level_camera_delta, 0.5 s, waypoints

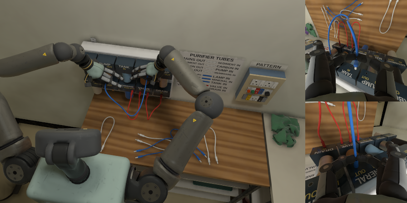R -18 946 781, -42 90 16, -90 -43 8, 0, tips 0 -10 130, 23 78 145, 0 7 132, -23 77 145. L -209 895 710, 44 90 2, -88 42 22, 0, tips 0 11 128, 23 -86 142, 0 -6 130, -23 -77 145. Base. Camera 1329, 1 83 56, 100 -2 0

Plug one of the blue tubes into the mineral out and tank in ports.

R500500500500500500516t500492499i500521488m500508498r500526484 L500500500t500482487i500498499m500529475r500500500 B500500500
